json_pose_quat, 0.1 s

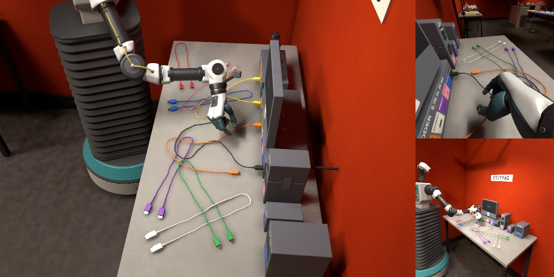R 379 -683 70, 42 -41 -81, -74 -67 -5, 14, tips 15 26 124, 15 68 125, 7 43 71, -10 40 66, -22 40 58. Base. Camera 16 -1612 1089, 19 65 -73, 96 -28 0
{"arm": {"position": [0.379, -0.683, 0.070], "rotation": [0.104, 0.866, -0.393, 0.292], "gripper": 0.014, "thumb": [0.015, 0.026, 0.124], "index": [0.015, 0.068, 0.125], "middle": [0.007, 0.043, 0.071], "ring": [-0.010, 0.040, 0.066], "little": [-0.022, 0.040, 0.058]}, "base": [0.000, 0.000, 0.000]}

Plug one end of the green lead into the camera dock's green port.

{"arm": {"position": [0.328, -0.713, 0.068], "rotation": [0.138, 0.826, -0.476, 0.268], "index": [0.015, 0.067, 0.125], "middle": [0.007, 0.043, 0.073], "little": [-0.021, 0.040, 0.058]}}
